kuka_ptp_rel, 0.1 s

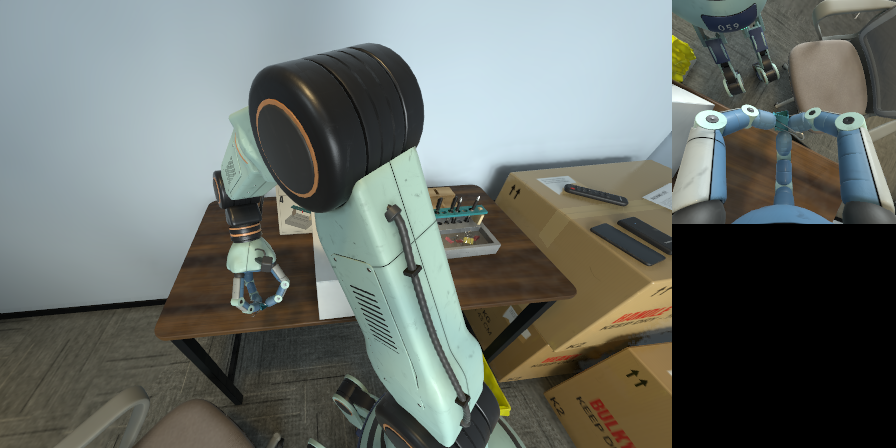R joints 14 10 109 18 79 -64, 316 -14 897, -38 37 -85, 75 66 -5, 15, tips 0 -19 133, 11 7 132, -12 7 131. Torso joints 128. Base. Head -58 42. Camera 33 139 1384, 40 -63 -67, -85 -53 0

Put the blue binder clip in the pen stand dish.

PTP_REL {A1 3.79, A2 -2.09, A3 0.04, A4 -0.40, A5 0.89, A6 -2.23}
GRIP(0.0)
